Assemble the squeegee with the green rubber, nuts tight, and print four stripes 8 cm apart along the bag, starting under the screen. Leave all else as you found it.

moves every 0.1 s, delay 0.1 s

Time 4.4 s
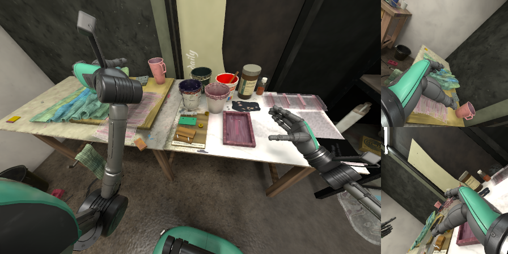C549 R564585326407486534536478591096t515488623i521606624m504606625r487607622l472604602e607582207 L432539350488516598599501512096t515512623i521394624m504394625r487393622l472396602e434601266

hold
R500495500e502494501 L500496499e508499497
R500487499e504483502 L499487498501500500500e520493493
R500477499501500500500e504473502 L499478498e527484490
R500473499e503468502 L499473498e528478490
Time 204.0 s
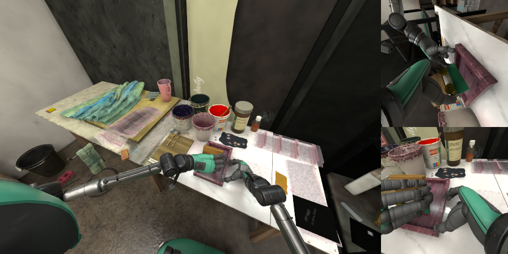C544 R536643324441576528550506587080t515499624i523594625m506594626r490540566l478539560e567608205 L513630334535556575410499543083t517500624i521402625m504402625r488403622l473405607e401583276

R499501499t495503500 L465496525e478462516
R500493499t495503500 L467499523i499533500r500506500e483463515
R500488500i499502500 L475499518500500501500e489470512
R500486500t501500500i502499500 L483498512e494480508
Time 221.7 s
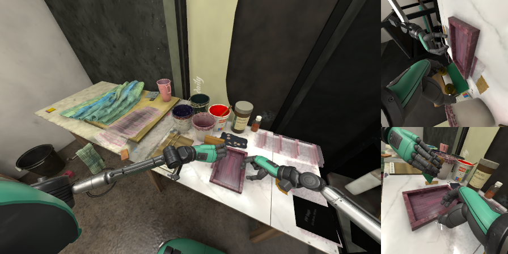C544 R556639321456590508461473588020t515529623i523564624m506564624r490540565l479539559e607583220 L517627343534546582408497540083t517500624i521402625m504402625r487403622l473408608e406587277

R500500506511472488500t500495502i501504501m500504501r500500501l500500501 Lt500454493r500507501
R500500506511472488500t500496501
R500499506511474490500
R500499505510477491500
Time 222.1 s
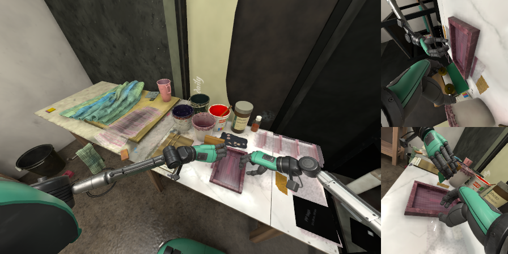C544 R556639324469595508426471560024t515528624i524567625m506566625r490540566l479539560e604585229 L517627343534546582408497540083t517500624i521402625m504402625r487403622l473408608e407587277

R501500504507482492500
R501500503505488494500
R500500502502494497500
R500500500
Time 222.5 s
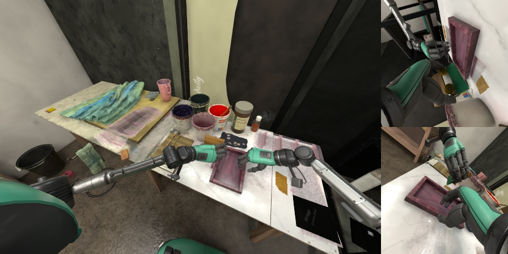C544 R557639326476596510411474538026t515526624i524567625m506567625r490540566l479539560e602584234 L517627343535546582408497540083t517500624i521402625m504402625r487403622l473408608e407587277

R500499500500500500500 Lt499454493r501506501
hold
R500500500
R500504500
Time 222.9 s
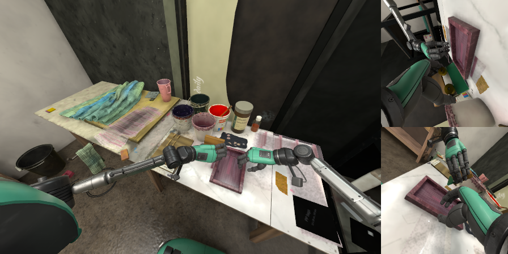C544 R557639326476597510411474537026t515526624i524567625m506567625r490540566l479539560e602584234 L517627343535546582408497540083t516500624i521402625m504402625r488403622l473408608e406587277

R499509501
R499511501
R500511501
R500510500
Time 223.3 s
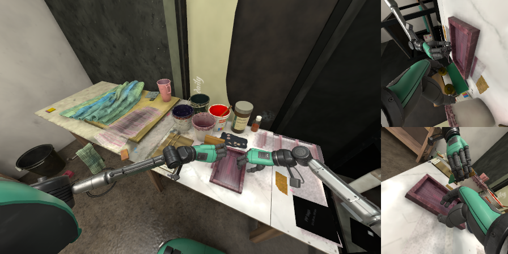C544 R557643326476597510411474538026t515526624i524567625m506567625r490540566l479539560e600585235 L517627343534546582408497540083t516500624i521402625m505402625r488402622l473408608e407587277

R500509499
R500506499
hold
hold
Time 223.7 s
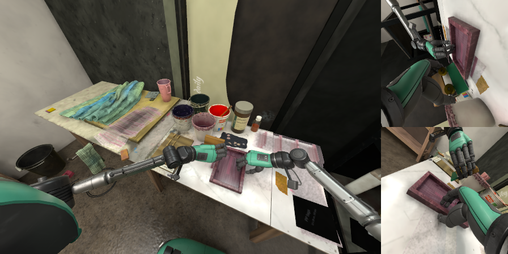C544 R557646327476597510411474538025t515527624i524567625m506567625r490540566l479539560e600586235 L517627343535546582408497540083t516500624i521402625m505402625r488402622l473408608e407587277

R499502500
Rt500501501i500497500m500498501
R499500499501500500500t500504500i500495500m500496500
R499499499i500495500m500495500
Rt500505500i500495500m500495500
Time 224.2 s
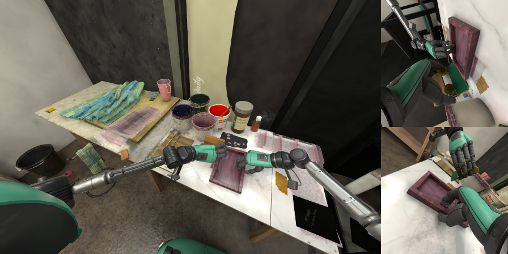C544 R557646326476597511411474537018t515530624i524563625m506563625r490540566l479539560e600586235 L517627343535546582408497540083t516500624i521402625m505402625r488402622l473408608e407587277

R500499501498499501500i500495500m500495500
R500499500t499503500i500495500m500495500
R500499500500500500500i500496500m500496500
Rt500508497i499496498m500497498r500500499l500500499
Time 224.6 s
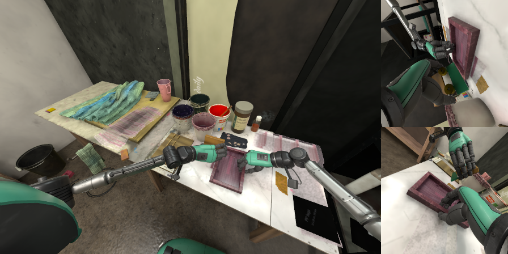C544 R557645326476597509411474537012t515532625i524559626m506559626r490540566l479539560e599586236 L517627343535546582408497540083t516500624i521402625m505402625r488402622l473408608e407587277

Rt502517494i498493497m500494496r500500497l501500497
Rt503523491i498491496m500491495
Ri498490496r500500497
Ri498489496r500500497l501500497
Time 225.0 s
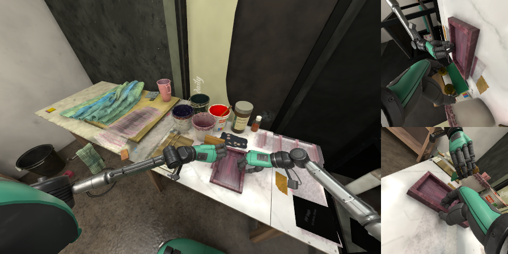C544 R557645326476597510411474537009t515535623i524558625m507559625r490540563l479539557e599586235 L517627343535546582408497540083t516500624i521402625m505402625r488402622l473408608e406587277

R500496500t502520493m499490496
R500492500m499490495r500500497
R500487500r500500497l500500498
R500486499
R500490499
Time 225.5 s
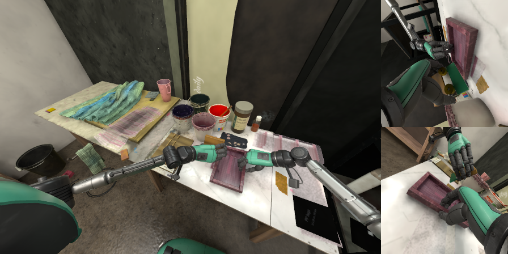C544 R557642326476597510411474537009t515535624i524559625m507559625r491540559l479539554e601585235 L517627343535546582408497540083t516500624i521402625m505402625r488402622l473408608e406587277

Rr499501498l500501499
R500498500
hold
Rr500501499l500501499
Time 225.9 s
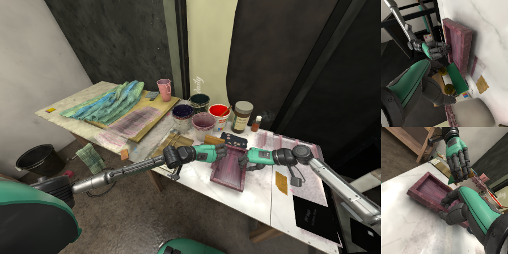C544 R557640326476597510411474537009t515535624i524559625m507559625r490541557l479540552e601585235 L517627343535546582408497540083t516500624i521402625m505402625r488402622l473408608e406587277

hold
R503499498 Lt501454493r499506501l501501500
R510499495r500501499l500501499
R519500491501501500500 Ll500502501
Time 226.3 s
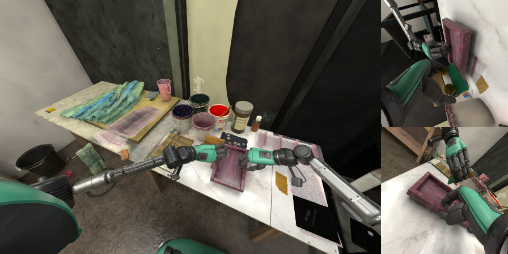C544 R559640325476597510411474537009t515535624i524559625m507559625r490542557l478541551e602584234 L517627343535546582408497540083t516500624i521402625m505402625r487402622l474408608e407587277

R526500488 Ll500499500
R529500486
R530499486
R525503488500501501500 Lt502454493m499509499l500502501
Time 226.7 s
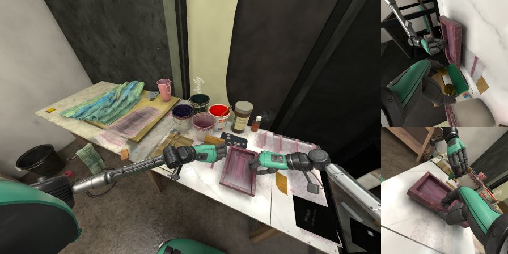C544 R568640321476597511411474538009t515535624i524559625m507559625r490542556l478542551e605583229 L517627343535546582409497540083t516500624i521402625m505402625r487402622l474407608e406587277

R518507492e504497495
R510511495
R504511499 Lm500509500l499499500
R500509500
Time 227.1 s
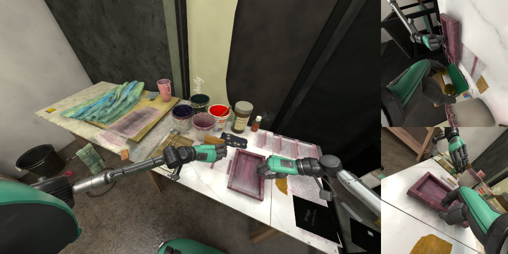C544 R575645318476596511412473539009t515535624i524559625m507559625r490542556l478542551e606583227 L517627343535546582408497540083t516500624i521402625m504402625r487403622l473408608e406587277

hold
Lt501455493i500534499
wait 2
R500496499
R500492499
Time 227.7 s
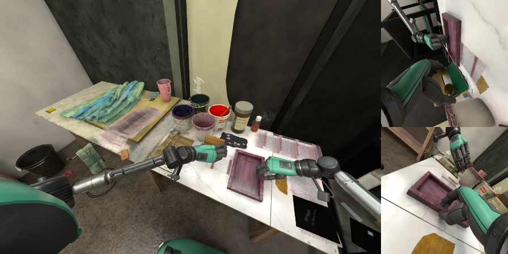C544 R575646318476596511412473539009t515535624i524558625m507559625r490542556l478542551e606583227 L517627343535546582408497540083t516500624i521402625m504402625r487403622l473408608e407587277

R500488500
R500486500500500500500
R500490500t503520492r500501500
hold
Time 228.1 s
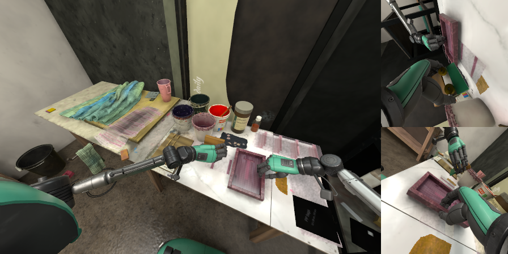C544 R575641318476596511412474539009t515535624i524559625m507559625r490542556l478542551e607581226 L517627343535546582408497540083t516500624i521402625m504402625r487403622l473408608e407587277

hold
hold
R492499503 Lt500455494r501505500
R485499506500499500500
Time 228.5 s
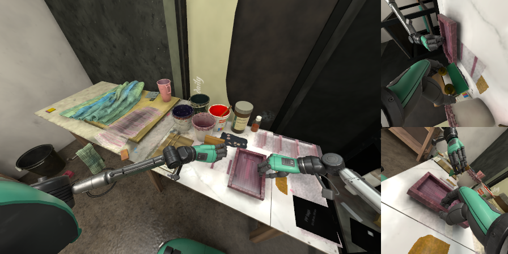C544 R575641318476596511412474539009t516535624i524559625m507559625r490543556l478542551e607582226 L517627343535546582408497540083t516500624i521402625m504402625r487403622l473408608e406587277

R477499510
R473499512
R470499514500499500500 Lt501454493i499535499r500507501
R471500513
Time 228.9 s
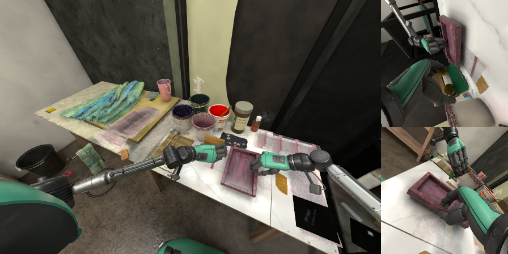C544 R565641323476597510411474538009t516535624i524559625m507559625r490543556l478542551e603584231 L517627343534546582408497540083t516500624i522402625m504402625r488402622l473408608e407587277

R478504510
R486508506
R493511502
R498511500
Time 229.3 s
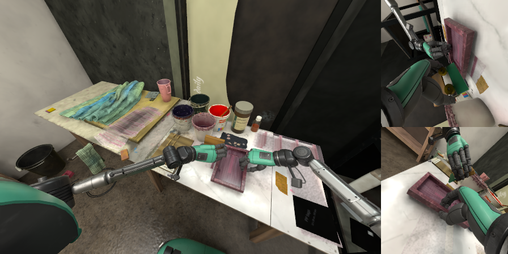C544 R557643326476597510411474537009t516535624i524559625m507559625r490543556l478542551e600586235 L517627343534546582408497540083t516500624i522402625m504402625r488403622l473408608e407587277

Re500500501
R500502499
hold
R500500499
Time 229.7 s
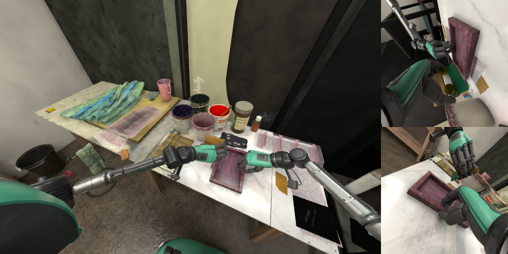C544 R557646326476597510411474537008t516535624i524559625m507559625r490543556l478542551e600586235 L517627343535546582408497540083t516500624i522402625m504402625r488403622l473408608e406587277

Rt502515495i499492497m499492496
R500500500499499501500t501505499i500497499m500497499
Rt500499500i500501500m500501500
R500500500500500500500t500499500m500501500
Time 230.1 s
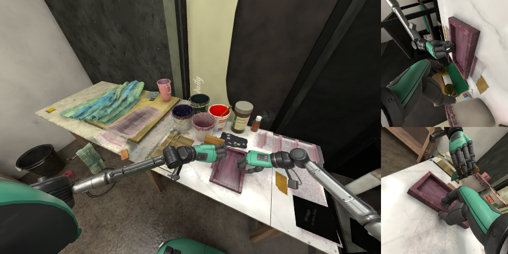C544 R557646326475596509411474537011t516534624i524560625m507559625r490543556l478542551e599586236 L517627343535546582408497540083t516500624i522402625m504402625r488403622l473408608e407587277

R500498500501500499500t500499500i499502500m500502500
R500491499t500498500i500502500m500502500
R500483499500502501500t500494500i500506500m500506500r500499501l500499501
R500481498497510504500t500488500i500511500m500511500r500498504
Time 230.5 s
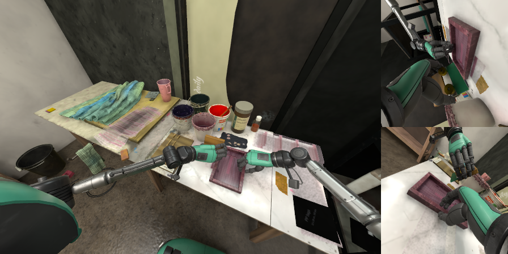C544 R557642326476596510411474538016t516531624i524563626m507562625r490543556l478541551e601585235 L517627343535546582408497540083t516500624i522402625m504402625r488403622l473408608e407587277

R500486496493518507500t499484500i500515500m500516500l501498505
R499493494490524510500t499482500i500517500m500518500r500499507l501499504
R499498493489528512500t500481500i500518500m499518500l501498504
R499501493489530512500t500482500i500518500m499517500r500499504l500499505e510498474
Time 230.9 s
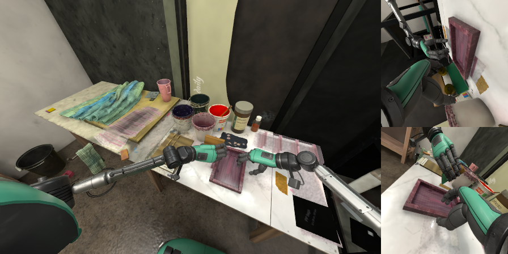C544 R556639324466594507432470567056t515511624i524582626m507583625r490541563l479539556e604585226 L517627343535546582409497540083t516500624i522402625m504402625r488403622l473408608e406587277

R499501493488531512500t500488500r500500502e510495476 L501500500
R499502493488530513500m500506500r500500502e509494478 L506501502
R500502493488530513500 L513502504
R500503492488530512500 L523504507
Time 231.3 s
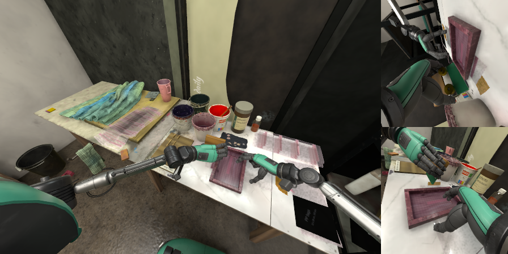C544 R556639321454588509473476593080t515499624i524594626m506594625r490540566l478539559e608583217 L520628344535547581409497540083t516500624i522402625m504402625r488403622l473408608e409588278

R499501493488530512500 L530505510
R497500493488530513500e488515476 L536507512500499501500
R498500493488530513500 L539508513
R499501493489529511500 L538507512t502455493m501509500r500506500
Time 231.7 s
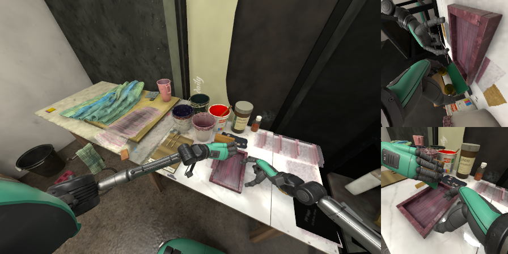C544 R554639319444581517518492598080t515499624i524595626m506594625r490540566l478539560e605587207 L534631349533547582408497539083t516500624i522402625m504402625r488403622l473408608e424593282

R500501494490527510500 L532506510
R501502495492522508500 L524505507
R501501496494515505500 L516503505
R500500498497507502500 L509501503r499507501
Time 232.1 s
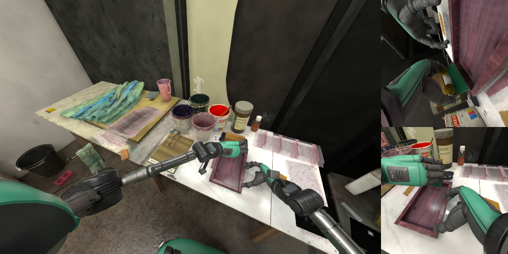C544 R554640317441577526547506588080t515499624i524595626m506594625r490540566l478539560e594596200 L545634353533547582408497539083t516500624i522402625m505402625r488403622l473408608e435594286

R500500499499502501500
hold
hold
R499505499 L501505503500500499500
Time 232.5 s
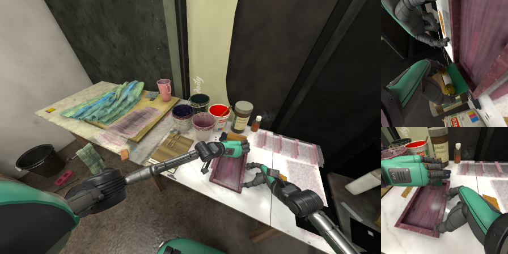C544 R554640316441576527549507587080t515499624i524595626m506594625r490540566l478539560e593596200 L546634353533547582408497539083t516500624i522402625m505402625r487403622l473408608e436594286

R499509499 L503511506499500499500
R499511499 L503513507
R500509499 L503512504
R500509499 L501511502500501499500
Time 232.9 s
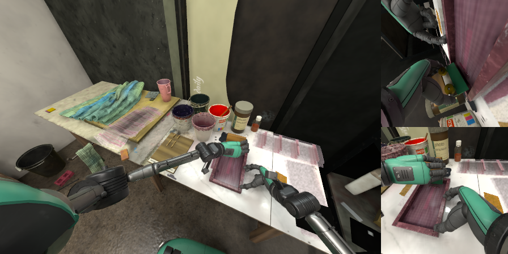C544 R554643316441576527549507587080t515499624i525595626m506594625r490540566l478539560e592597199 L547639356534547581408498539083t516500624i522402625m505402625r487403622l473408608e439592288

R500510499i499499500 L500510500
R500510499 L499506501500500500500
Rt497501500i497499500
Rt496501500i496500500
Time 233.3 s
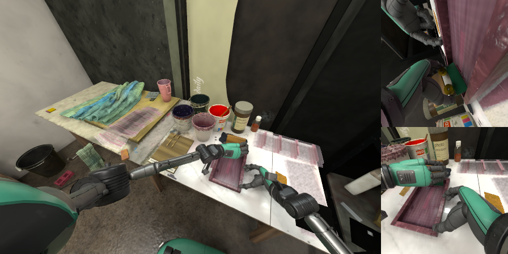C544 R555644317441576528549506587081t518498624i526594626m506594625r490540566l478539560e592597200 L547641356535546582408499540083t515500624i521402625m505402625r487402622l473408608e439592290

Rt495502500
Ri495500499 L499503500
Rt494502500 L497502496
Ri494500500 L495502491499500501500
Rt493503500 L493502487t504454493i499535499m500509500r501507501l499500500
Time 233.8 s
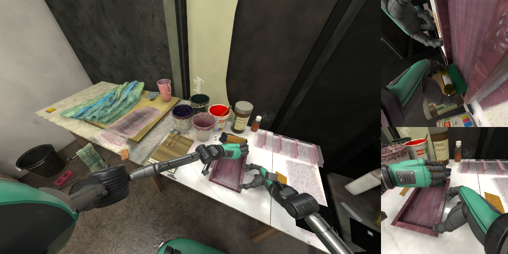C544 R554644317440575528548506587081t517498624i525594625m506594625r490540566l478539560e592597200 L547641354535547581408498540083t515500624i521402625m505402625r487402622l473408608e438593288

L492502484498500501500
R500510498497501499500t494504501i495500500 L491502482497500501500
Rt494504501i495500500 L491502482e489511481
L491502482498500501500e490511480
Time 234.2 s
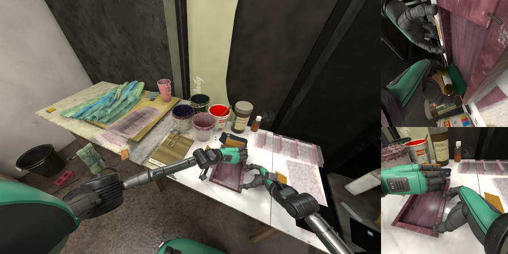C544 R555643317441576528549506587081t516498625i524594625m506594625r490540566l478539560e592597200 L544641347535549580408499540083t515500624i521402625m504402625r487402622l473408608e434596282

Rt494505500 L491502481497500502500e490509483
Rt498504500i498499500m500499500 L491502481e490506485
Rt499508501i499496501m500496500r500500498l501501498 L492502482498499501500e490506485
Rt500513501i499493501m500494500r500500497 L492502482497499501500e490505485
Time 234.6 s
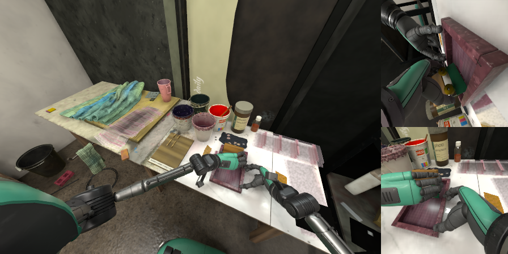C544 R555644317441576528549506587080t516498625i525594625m506593625r490540566l478539559e592597200 L540641339534551579408498540083t515500624i521402625m504402625r487402622l473408608e430599276

Rt499512501i499495501l501501497 L492502482497500501500t505454493l499498499e490505486
Rt498509500i498496500m500499500r500500497 L492502482497500501500e490504486
Rt497505500i497498500m500502500r500500497l500500498 L492502482
R499509499t496503500i497499500m500503500l500500498 L492502483498500501500
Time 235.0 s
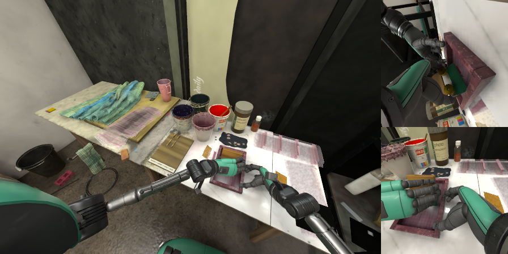C544 R555644317441576528549506587072t518504625i527592626m506589625r490541562l479540556e592597200 L537641332533554577408499540083t515500624i521402625m504402625r487402622l473409608e426601270

Rt497500500i496500500m500503500r500501498l500500498 L492502485498500501500
Rt499497500 L495502491498500501500
Rt500494499i495502500m500503500r500500506l500499505
Rt500495499
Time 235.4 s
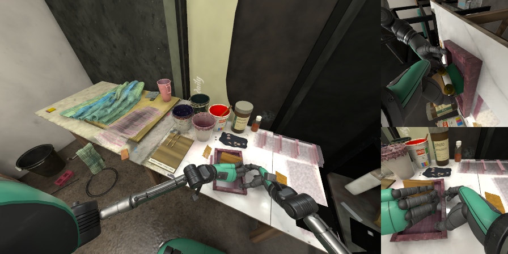C544 R554644317441576528549505587075t515503625i528594625m506592625r491541561l479539555e591597200 L535641327533555576409499540083t515500624i521402625m504402625r487402622l473409608e423601267

hold
hold
Ri494498500 L498494500
Ri493498500 L498486501
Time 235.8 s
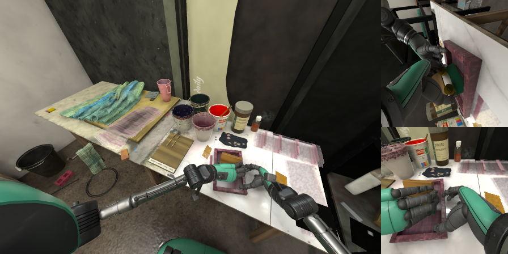C544 R554644317442576528549505587081t515499624i529596625m506594625r491541566l479539560e591597199 L535641327533556576409498540083t517500624i521402625m504402625r488403622l473409609e423601267

Ri492497500 L498475502
L495471504
Ri491496501 L483478512
R501506498i491496501 L470488520
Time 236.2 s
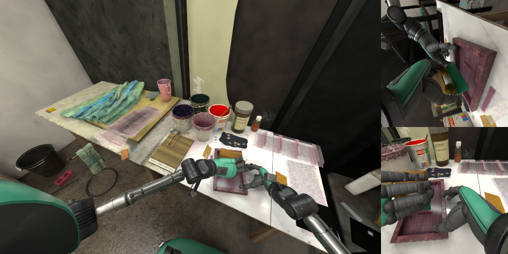C544 R554644317442576529549505587081t515500624i527596625m506594625r491541566l479539560e591597199 L533631328533556576408499540083t519500624i521402625m504402625r488403622l473410609e421600268

R500500498i490495501 L464495525e470478513
R500493498 L467497523
R501489499i494494500 L475499518t500455493
R500487499 L483499511
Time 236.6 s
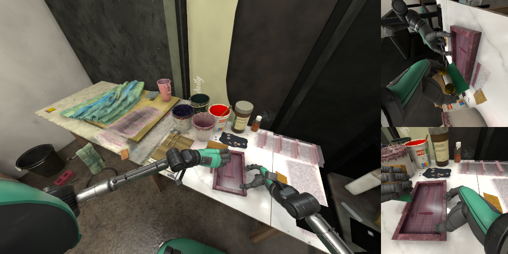C544 R554641316442577527549507587078t515500624i518592626m506594625r491541566l479539560e592597199 L518629337533556576408499540083t519500624i521402625m504402625r488403622l473410609e408589274

R500490500i504501500 L491499506
Ri505503500
Ri505504500 Lt499455493i499534499l500496499
hold
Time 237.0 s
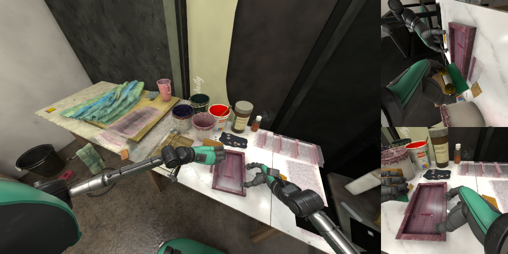C544 R554639316441577526549508587079t515500624i522593626m506594625r491541566l479539560e592596199 L516629339533556576408499540083t518500624i521402625m504402625r488403622l473409609e406587275

R500500500500499500500t500504500i501498500m500497500 L500500499
R500500501502494498500t500510500i501492500m500492500
R500500502504489496500t500513500i501489500m500488500 Lt498455493r501505500l499501500
R500500504507482494500t500513500i500489500m500488500
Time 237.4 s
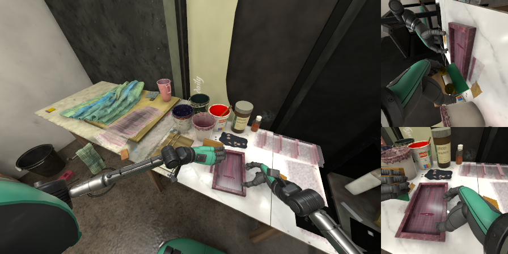C544 R554639317442578524542504591064t515508624i524587626m506587625r491541566l479539560e596594201 L516629339532556576408499540083t517500624i521402625m504402625r488403622l473406607e406588275

R501500505510476492500t500512500i500489500m500488500
R501500505511471491500t500510500i500488500m500488500 Lr500507501
R502500505511470490500t500509500i500488500m500488500
R503500505511471490500t500508500i500494500m500495500
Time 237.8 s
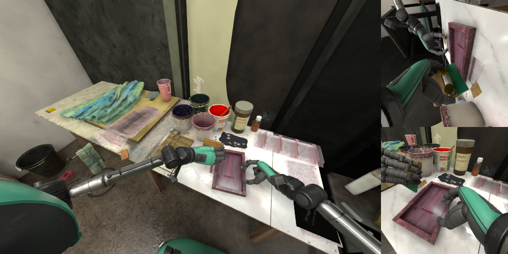C544 R554639318444581515510489599040t515520624i524575626m506574625r491541566l479539560e605586208 L516629339532556576408499540083t516500624i521402625m504402625r488402622l472407607e406588275

R503500505512472490500t500502500i500495500m500495500
R501499505512471490500t500502500m500498500
R500498505512470490500r500500499
R499498505513469490500t500509498i499494498m500495498r499500498l500501498
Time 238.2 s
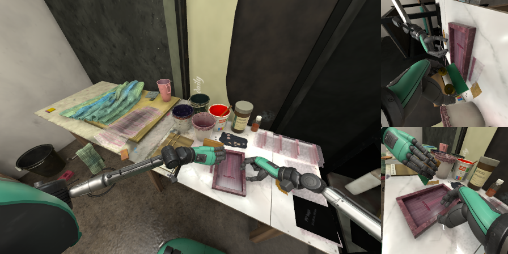C544 R556639320453588506462474589028t515524624i524568626m506568625r491541566l479539560e609581219 L516629339532556576408499540083t516500624i521402625m504402625r488402622l472407607e406588275

R500499505513469490500t500502500i500499500m500499500r499500500l500501500
R500500505512469489500m500501500 Ll501501501
R500499505512469489500l500500501
R500499505512470490500i500501500
